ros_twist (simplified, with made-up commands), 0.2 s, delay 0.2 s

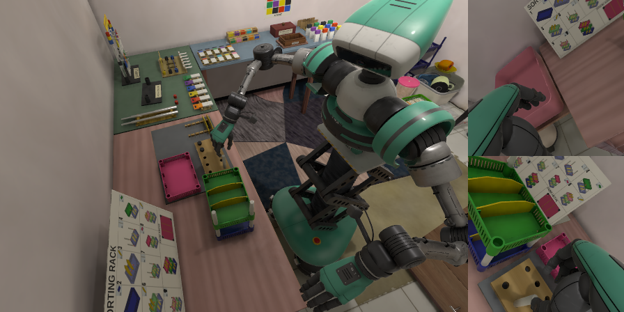R 499 -175 156, 1 0 -100, 90 44 1, 24, tips 15 20 124, 15 74 126, 6 43 74, -10 40 66, -22 39 59. L 426 418 236, 0 -1 -100, -100 1 0, 96, tips 15 12 123, 21 -106 124, 4 -106 125, -13 -107 122, -28 -104 102. Base. Camera 668 486 907, -20 -62 -76, -94 35 -4

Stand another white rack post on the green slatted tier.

right_twist: {linear: {x: -0.001, y: -0.007, z: -0.035}, angular: {x: 0.00, y: -0.01, z: 0.03}}
right_gripper: {position: 0.024}
right_thumb: {thumb_x: 0.000, thumb_y: 0.000, thumb_z: 0.000}
right_index: {index_x: 0.000, index_y: 0.000, index_z: 0.000}
right_middle: {middle_x: 0.000, middle_y: 0.000, middle_z: 0.000}
right_ring: {ring_x: 0.000, ring_y: 0.000, ring_z: 0.000}
right_little: {little_x: 0.000, little_y: 0.000, little_z: 0.000}
left_twist: {linear: {x: 0.000, y: 0.000, z: 0.000}, angular: {x: 0.00, y: 0.00, z: 0.00}}
left_gripper: {position: 0.096}
left_thumb: {thumb_x: 0.000, thumb_y: 0.000, thumb_z: 0.000}
left_index: {index_x: 0.000, index_y: 0.000, index_z: 0.000}
left_middle: {middle_x: 0.000, middle_y: 0.000, middle_z: 0.000}
left_ring: {ring_x: 0.000, ring_y: 0.000, ring_z: 0.000}
left_little: {little_x: 0.000, little_y: 0.000, little_z: 0.000}
cmd_vel: {linear: {x: 0.000, y: 0.000}, angular: {z: 0.00}}
